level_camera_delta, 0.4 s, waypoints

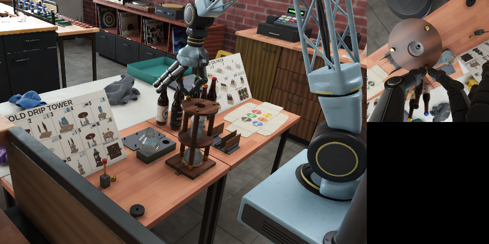R 66 451 1134, -2 100 0, -96 -2 -28, 1, tips 0 -15 176, 30 124 157, 0 9 178, -30 122 160. Base. Camera 772, 5 46 89, 99 -10 0

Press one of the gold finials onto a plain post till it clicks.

R500508500499499500499t500504500i500500500m500498500r500503497 B499500500
